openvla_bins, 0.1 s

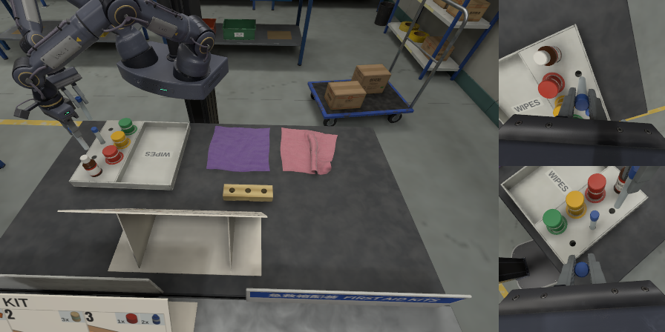R -661 -248 953, 39 79 48, -61 61 -50, 21. L -611 -118 847, 0 63 77, -88 -37 30, 20. Base. Camera 747, 1 -63 -77

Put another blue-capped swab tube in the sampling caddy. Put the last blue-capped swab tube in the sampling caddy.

132 131 132 128 126 125 39 129 131 131 128 129 129 39 128 128 128
